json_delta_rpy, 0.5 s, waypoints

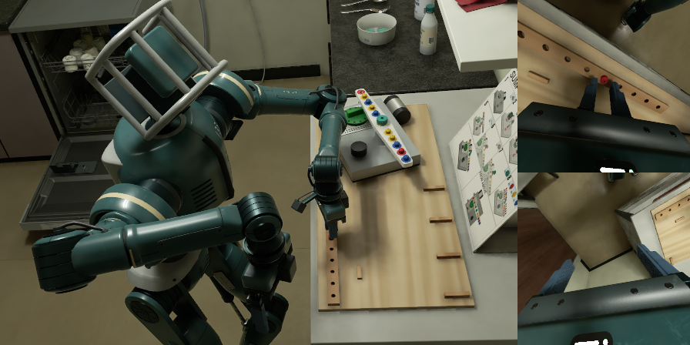R 382 -292 338, 0 0 -100, 0 100 0, 110. L 344 137 53, 0 0 -100, -58 82 0, 22. Base. Camera 709 -885 1236, -35 66 -66, 92 36 -13

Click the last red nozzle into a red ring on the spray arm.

{"right": {"position": {"x": 0.1, "y": -0.1, "z": -0.1}}, "left": {"position": {"x": -1.0, "y": 0.4, "z": -19.0}, "rotation": {"roll": -0.1, "pitch": 0.0, "yaw": 0.0}}, "base": {"forward": -0.1, "left": 0.1, "turn_left": 0.0}}
